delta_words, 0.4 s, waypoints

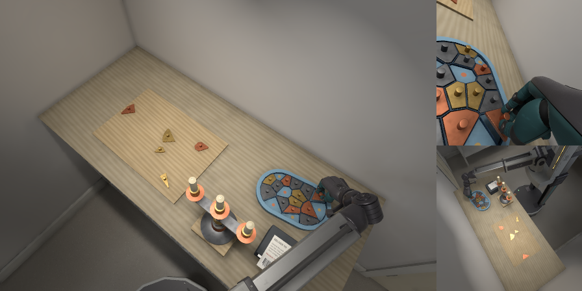R 389 914 306, 0 100 1, -19 0 98, 5, tips 16 38 122, 23 61 123, 6 56 123, -8 30 72, -17 31 65. Base. Camera 971, 1 87 49, 100 -1 0

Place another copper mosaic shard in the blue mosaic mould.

R left 1 down 10 tipaway 0 close 5t500504499i500499500m500498499r500500499l500500501 B500500500
